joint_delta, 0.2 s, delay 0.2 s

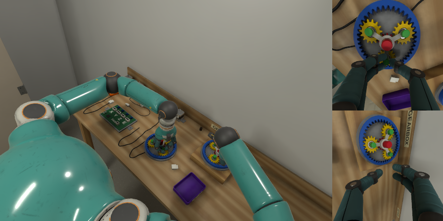R joints 111 92 -71 123 74 -75 61, 557 -285 143, 55 -5 -84, 84 3 55, 21, tips 0 -19 146, 12 19 146, -12 19 147. L joints 112 34 -69 99 -92 94 59, 448 -41 44, 1 -1 -100, 86 -51 2, 4, tips 0 11 145, 12 -10 146, -12 -10 146. Torso joints 365. Base. Camera 11 -365 782, 58 45 -68, 67 -73 9

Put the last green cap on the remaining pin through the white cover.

R500500500500500500500499t500499500i500500500m500500500 L497500498500497498500496t500493497i500506498m500506498
